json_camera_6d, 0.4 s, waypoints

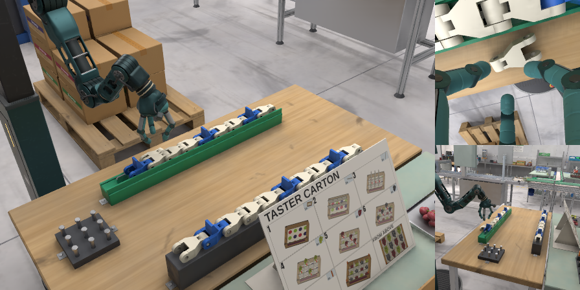R -201 -32 1443, 1 82 57, -99 -8 13, 46, tips 0 -31 153, 27 15 153, -27 16 153. Base. Camera 921, -4 -80 -59
{"arm": {"position": [-0.201, -0.032, 1.443], "rotation": [-0.149, 0.560, -0.815, -0.989, -0.078, 0.127], "gripper": 0.046, "thumb": [0.000, -0.031, 0.153], "index": [0.027, 0.015, 0.153], "middle": [-0.027, 0.016, 0.153]}, "base": [0.000, 0.000, 0.000]}

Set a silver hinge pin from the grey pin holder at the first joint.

{"arm": {"position": [-0.178, -0.040, 1.480], "rotation": [-0.211, 0.555, -0.805, -0.977, -0.116, 0.176], "gripper": 0.046, "thumb": [0.000, -0.032, 0.153], "index": [0.027, 0.016, 0.152], "middle": [-0.028, 0.016, 0.152]}, "base": [0.000, 0.000, 0.000]}
